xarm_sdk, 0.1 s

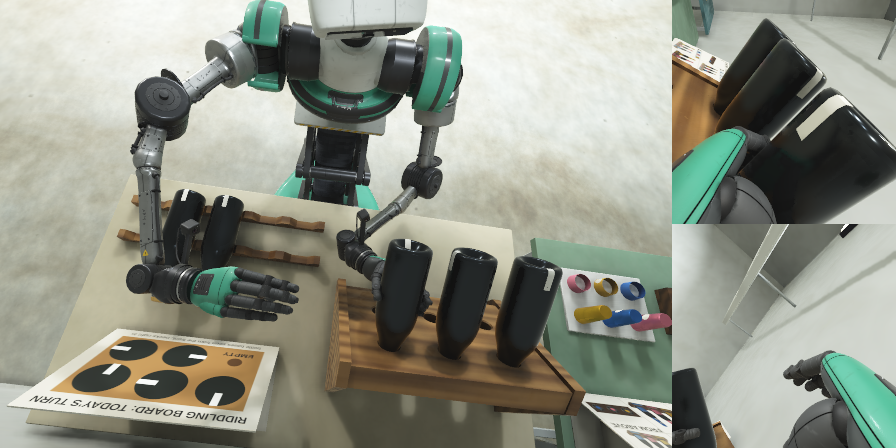R 646 -85 388, 9 93 -37, 7 36 93, 96, tips 15 -11 123, 21 104 125, 4 105 126, -13 105 122, -27 100 104. L 613 145 305, 76 -2 65, -6 -100 3, 81, tips 11 -1 124, 20 -101 125, 3 -94 125, -13 -96 121, -28 -96 106. Base. Camera 750 -36 950, -40 6 -92, -8 99 10
right.set_servo_cartesian([646.2, -85.1, 387.7, 111.5, -1.6, 173.8])
right.set_gripper_position(850)
right.move_thumb(14.9, -11.1, 123.3)
right.move_index(21.2, 103.6, 125.0)
right.move_middle(4.1, 105.0, 125.7)
right.move_ring(-12.8, 105.2, 121.6)
right.move_little(-27.3, 100.1, 104.5)
left.set_servo_cartesian([612.9, 145.3, 305.1, 2.6, -49.7, 174.8])
left.set_gripper_position(721)
left.move_thumb(10.7, -1.4, 123.8)
left.move_index(19.6, -101.2, 125.4)
left.move_middle(3.4, -94.4, 125.2)
left.move_ring(-13.4, -96.3, 121.2)
left.move_little(-27.6, -95.7, 106.4)
base.move(0.0, 0.0, 0.0)

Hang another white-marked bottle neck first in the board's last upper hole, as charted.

right.set_servo_cartesian([645.1, -85.3, 388.2, 111.4, -1.5, 173.7])
right.move_thumb(14.7, -11.2, 123.7)
right.move_index(20.6, 104.4, 124.7)
right.move_little(-27.6, 102.6, 103.1)
left.set_servo_cartesian([612.5, 145.4, 306.0, 2.5, -49.9, 174.8])
left.set_gripper_position(730)
left.move_thumb(10.6, -0.3, 123.8)
left.move_index(19.7, -100.5, 126.2)
left.move_middle(3.4, -95.4, 125.2)
left.move_ring(-13.5, -97.8, 121.3)
left.move_little(-27.7, -95.8, 106.6)
base.move(-0.1, 0.0, 0.0)
